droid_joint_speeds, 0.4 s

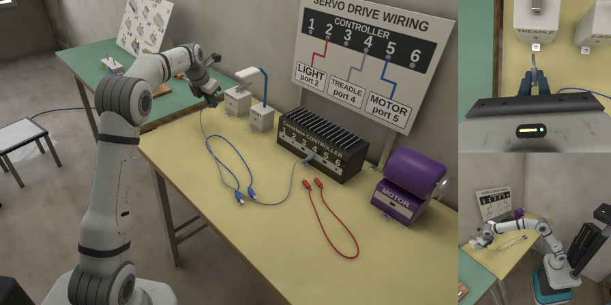R joints 4 30 74 -12 56 32, 738 -82 85, 35 -20 -92, -51 -86 0, 12. Torso joints 264. Base. Camera -245 -354 681, 76 17 -63, 20 -98 -1

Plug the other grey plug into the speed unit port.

[-0.04, 0.19, -0.04, -0.35, -0.18, 0.58, 1.00, 0.000, 0.000, 0.000, 0.000]
